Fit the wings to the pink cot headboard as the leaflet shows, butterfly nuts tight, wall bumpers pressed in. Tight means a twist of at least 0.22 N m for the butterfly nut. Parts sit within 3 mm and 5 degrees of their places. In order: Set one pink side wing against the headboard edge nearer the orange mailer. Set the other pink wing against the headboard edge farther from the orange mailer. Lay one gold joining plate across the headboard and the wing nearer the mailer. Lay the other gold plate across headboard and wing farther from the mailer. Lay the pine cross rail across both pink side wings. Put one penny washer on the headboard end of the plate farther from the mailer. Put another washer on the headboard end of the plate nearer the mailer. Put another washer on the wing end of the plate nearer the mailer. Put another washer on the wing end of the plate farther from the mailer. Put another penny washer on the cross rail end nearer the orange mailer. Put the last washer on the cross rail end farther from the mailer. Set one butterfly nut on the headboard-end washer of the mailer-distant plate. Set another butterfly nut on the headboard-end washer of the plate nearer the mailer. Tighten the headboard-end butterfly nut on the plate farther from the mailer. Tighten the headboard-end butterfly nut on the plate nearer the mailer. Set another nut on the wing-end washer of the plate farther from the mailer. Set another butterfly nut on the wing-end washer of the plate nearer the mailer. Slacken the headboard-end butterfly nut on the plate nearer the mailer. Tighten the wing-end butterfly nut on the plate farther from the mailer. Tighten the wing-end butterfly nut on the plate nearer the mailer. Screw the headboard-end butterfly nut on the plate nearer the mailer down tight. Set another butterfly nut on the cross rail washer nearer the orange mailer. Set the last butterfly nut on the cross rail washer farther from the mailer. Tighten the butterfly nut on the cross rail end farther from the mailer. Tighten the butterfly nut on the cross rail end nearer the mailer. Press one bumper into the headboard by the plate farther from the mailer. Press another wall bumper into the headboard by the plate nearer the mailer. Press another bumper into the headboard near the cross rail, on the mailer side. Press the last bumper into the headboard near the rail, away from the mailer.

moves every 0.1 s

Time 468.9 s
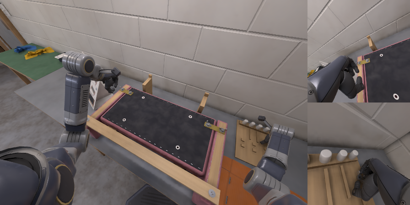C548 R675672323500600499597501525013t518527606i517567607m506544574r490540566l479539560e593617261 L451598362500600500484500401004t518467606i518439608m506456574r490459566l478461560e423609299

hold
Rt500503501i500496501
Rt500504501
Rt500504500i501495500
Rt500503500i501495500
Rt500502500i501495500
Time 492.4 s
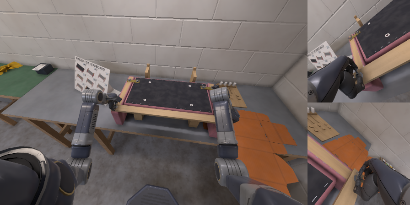C549 R603640343499600500600501494004t517533607i518559608m506545563r490543556l478541551e572621272 L440641369500600500491500400004t519467607i518441608m506456563r490458556l478458551e427625274

Rt500499500i500501500 L499496499t500501500i500499500m500501500r500501500
Rt500497500i500502500 Lt500502499i499497500m500501500r500501500
Ri500502500 Lt500502500
Lt500502500i500498500
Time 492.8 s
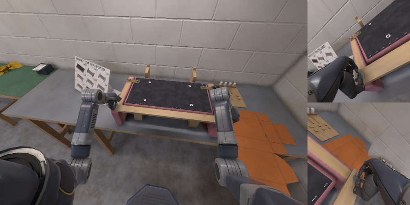C548 R603640343500600501600501494007t517530607i518561608m506545563r490543556l478541551e572621273 L440640370500600501492501400007t519469607i518439608m506456563r490459556l478458551e427625275

R500500500t500498500i499504500m500499503r500499502l500499501 Lt499503500i500496500m500500504r500500503l500501501
R500496500m500500506r500497504l500499503 L501497499t499501499m500500506r500501504l500502505
R500493499t500497500i499505500m500500506r500498506l501497504 L501493499t498502499i499496499m500500508r499499505l500501504
R500491498m500500506r500499504l501499506 L500491499t499502500i499496500m500500506r500501505
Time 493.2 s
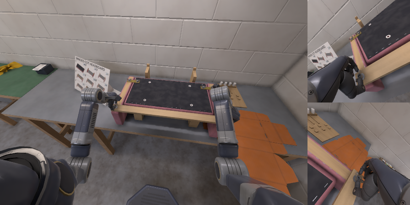C549 R603639343499600500600501494011t517529606i518565608m506544567r490541559l478540553e572620273 L440639370500600500492500400011t518472606i518435608m506456568r490459559l478460554e427625276

R500491498500499499500t500497500i500504500m500499505r500500502l500500504 L500492498t499503500m500500505r500501504l500500502
R500492498500493499500t500496500i500504499m500499504r500500502l500500502 L499492498t499504500i499496500r500502503
R499492498500486500500r500500502l500500502 L498492498t499504500r500500502
R499495497500482500500t499496500i499504500r500500502 L498494497t499504500i499496499m500500501r500500502l501500502
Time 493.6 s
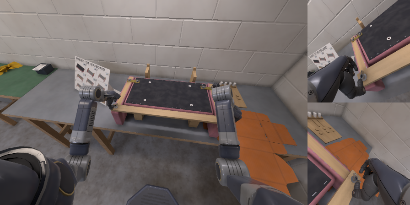C549 R602635343500600500600500505018t517524606i517570607m506543573r490540563l478539558e573621272 L439636369500600500492500400018t517476606i517430608m506457574r490460564l478460557e426624277

R499498496500482500500t499496500i499504500r500500502 L498498496t500503500i500497499
R498500495500483500500t499496500i499504500r500500502l501500501 L498500495t500504500i500495500
R498500494500483500500t500497500i500503500m500500501 L498500495l500500501
R498500494500482500500t500496500i500504500 L498499495t499505500i499495500
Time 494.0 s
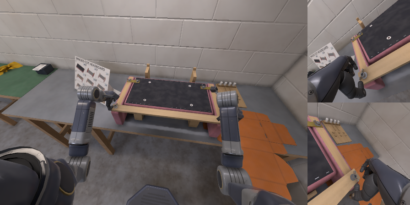C548 R602635341500600500595500532024t516519606i516574608m506543574r490540565l479539559e573624265 L438635368500600500492500400025t517480606i517425608m506457574r490460566l479460559e426624276

R498499493500482500500i500504500 L498499495t499504501l500501501
R499499492500483500500t499495503i499505503 L498499494t499505503i499496503
R499500491500483500500t499497502 L497499494i499497503
R499500490500482500500t499495505i499504506 L497500493t499504505i499496506
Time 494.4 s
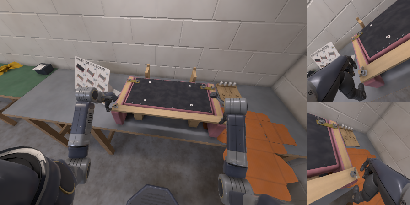C548 R601635338500600500583500556032t516515609i516580610m506543575r490540566l479539559e573627258 L437635366500600500492500400032t516486609i515420610m506457574r490460566l478461560e426625275

R499499490501484500500t499496505i499504505 L498500493t500504505i500496506
R499499493501491500500t500496507i500504507 L500499494t500505507i500495507
R498500496500497500500t500497505i500503505 L500499496t500503504
R498500497t500496507i500504506 L500500497t500503507i500496506
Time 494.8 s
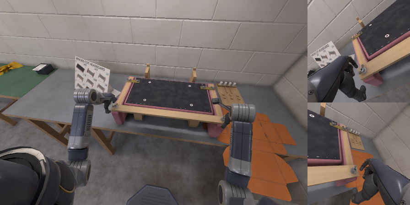C548 R600634336501600501573499569039t515510616i515585618m506543575r490540566l479539559e572629254 L437635364500600501492501400041t515491616i515415618m506457574r490460566l478461560e427626273

R498500497i500502504 L500500496t500503505
R498500497t500495507i500504506 L500499496t500505507i500496506
R498500497t501497505 L500499496
Rt501498503
